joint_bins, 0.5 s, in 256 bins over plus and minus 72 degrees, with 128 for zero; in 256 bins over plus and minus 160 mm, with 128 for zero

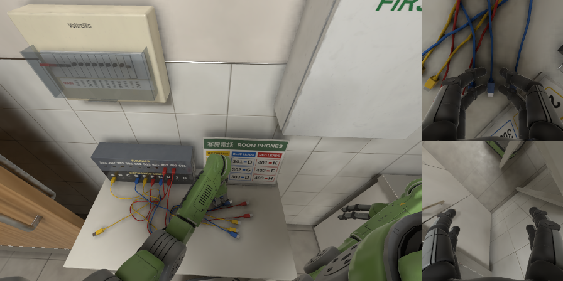R joints 66 -12 56 72 114 155 8, 242 -562 980, 0 0 -100, 77 64 0, 126, tips 18 -74 147, 18 74 147, -18 74 147, -18 -74 147. L joints -35 13 21 64 138 121 17, 463 -72 865, 0 0 -100, 92 40 0, 22, tips 18 19 147, 18 -19 146, -18 -19 146, -18 19 147. Torso joints 810. Base. Camera 111 -11 1654, 66 -7 -75, -11 -99 0

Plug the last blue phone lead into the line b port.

128 128 128 128 128 128 128 255 128 128 128 128 128 128 128 128 128 128 128 128 128 129 126 127 130 125 130 18 128 121 129 128 132 128 128 132 128 128 122 128 128 128 128 128
